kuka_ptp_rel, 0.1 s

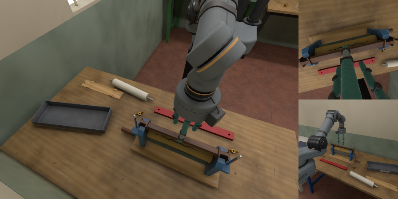R joints 30 -41 49 61 -24 83 -44, 660 8 246, 1 0 -100, 50 -86 0, 62. Torso joints 826. Base. Camera 893 -3 690, -54 -27 -80, -41 91 -2

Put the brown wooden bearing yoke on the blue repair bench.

PTP_REL {A1 0.87, A2 -1.04, A3 0.92, A4 -0.36, A5 0.27, A6 -0.62, A7 0.37}
GRIP(54.2)
